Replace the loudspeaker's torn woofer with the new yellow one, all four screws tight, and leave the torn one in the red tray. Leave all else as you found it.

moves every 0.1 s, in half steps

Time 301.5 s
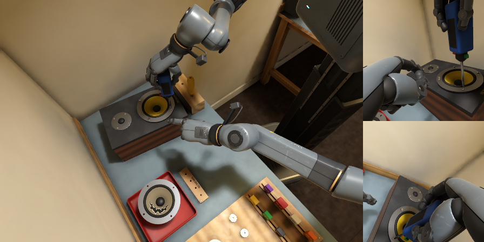C562 R474649365500600500402500482033t518527623i526574624m506579624r485578621e530635448 L489676340473584547595530502000t535422594i530390621m506460565r487462559e600628270

R502502498
R502506498
R502510500t502528490i499487497m500487497
R502512500
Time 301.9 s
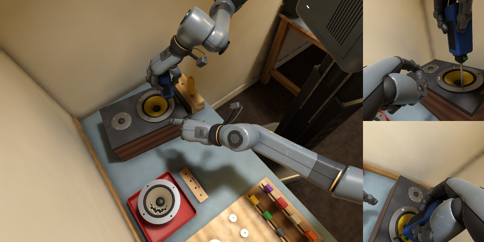C562 R474650365499600500402499482030t518528622i526569624m506580624r485578620e530635448 L489676340473584547595530502000t535422594i530390621m506460565r487462559e600628270

R502514502
R500516502
hold
Ri499490498m500486497
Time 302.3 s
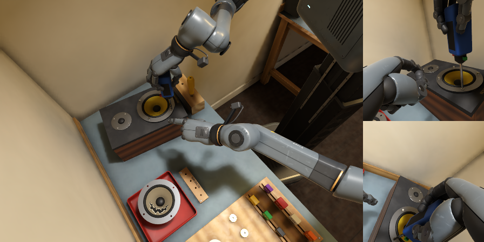C562 R474650365499600500402499482029t518528622i526568624m506580624r485578620e531635448 L489676340472584547595530502000t535422594i530390621m506460565r487462559e600628270

hold
hold
hold
hold
